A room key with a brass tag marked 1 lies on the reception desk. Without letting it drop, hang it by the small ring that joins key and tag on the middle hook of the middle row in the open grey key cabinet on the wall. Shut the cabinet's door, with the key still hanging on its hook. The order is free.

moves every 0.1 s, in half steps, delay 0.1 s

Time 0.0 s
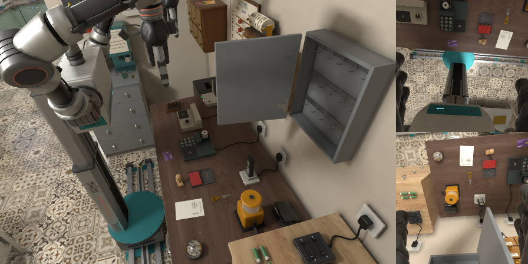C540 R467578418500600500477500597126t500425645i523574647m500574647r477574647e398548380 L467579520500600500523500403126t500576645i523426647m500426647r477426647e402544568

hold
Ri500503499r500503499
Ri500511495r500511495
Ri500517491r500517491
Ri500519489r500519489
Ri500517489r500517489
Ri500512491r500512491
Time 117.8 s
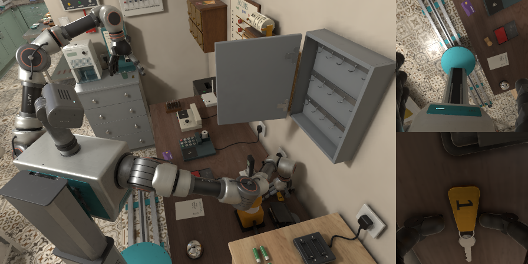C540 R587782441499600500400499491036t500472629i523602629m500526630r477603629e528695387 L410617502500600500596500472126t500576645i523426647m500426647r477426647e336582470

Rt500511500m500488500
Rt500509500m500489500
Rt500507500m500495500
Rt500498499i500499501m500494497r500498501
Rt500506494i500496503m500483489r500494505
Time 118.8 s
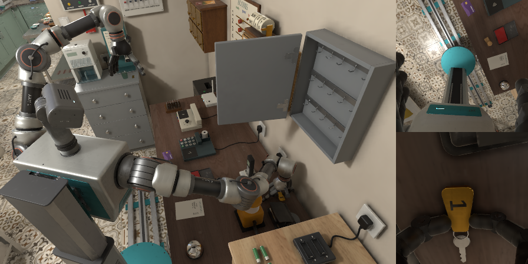C540 R587782441499600500400499491018t500479629i523598633m500515630r477598633e528695387 L410617502500600500596500472126t500576645i523426647m500426647r477426647e336582470

Ri500494505r500494505
Ri500507494m500470477r500508493
Ri500509491r500511490
Ri500508492r500507493
Rr500505495
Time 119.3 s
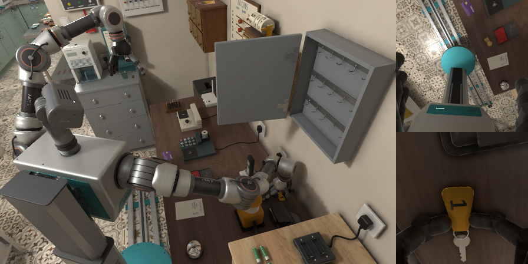C540 R587782441499600500400499491017t500480629i523602630m500515631r477604628e528695387 L410617502500600500596500472126t500576645i523426647m500426647r477426647e336582470

Ri500502498r500499500
Ri500501499
hold
hold
hold
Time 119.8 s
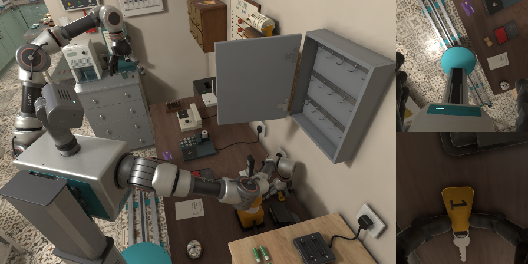C540 R587782441499600500400499491017t500480629i523600631m500515631r477600632e528695387 L410617502500600500596500472126t500576645i523426647m500426647r477426647e336582470

hold
R500498500
R500490500
R500472497
R497454495
R494436492
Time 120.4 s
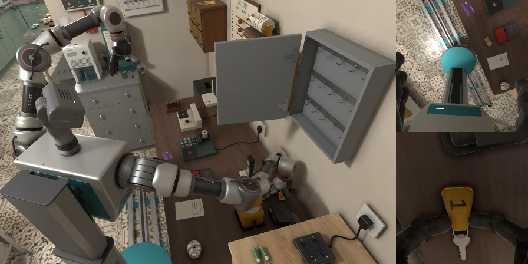C540 R587778441499600500400499491017t500480629i523600631m500515631r477599632e529692383 L410617502500600500596500472126t500576645i523426647m500426647r477426647e336582470

R492428488
R490426487
R491428489
R494440492
R495458493
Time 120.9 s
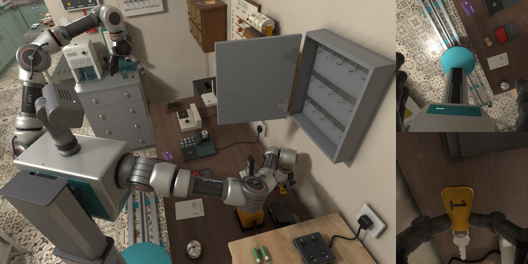C540 R585759438500600500400500491017t500480629i523600631m500515631r477599632e533677373 L410617502500600500596500472126t500576645i523426647m500426647r477426647e336582470

R497478497
hold
hold
R500500500
R498498499
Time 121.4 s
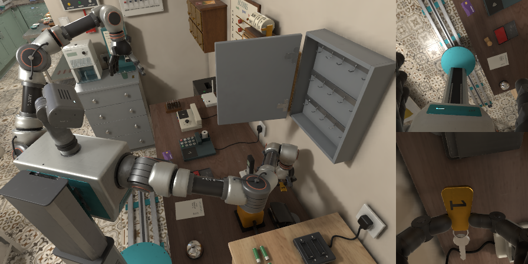C540 R584755438499600500400499491017t500480629i523600631m500515631r477599632e533675372 L410617502500600500596500472126t500576645i523426647m500426647r477426647e336582470

R498488496504508498500
R495478493510518498500
R493468489513526498500
R492462488515530497500
R490458487515532497500
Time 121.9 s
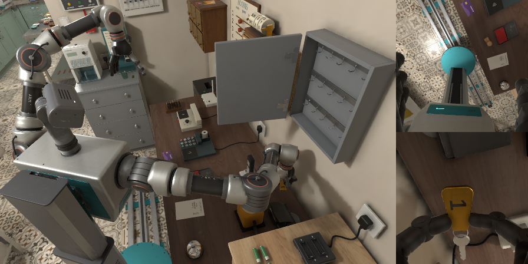C540 R583751436501600505400501503017t500480629i523600631m500515631r477599632e533666368 L410617502500600500596500472126t500576645i523426647m500426647r477426647e336582470

R490456487515532497500
R490454487518532497500
R492452485521532494500
R493448484521530491500
R495446485519528490500
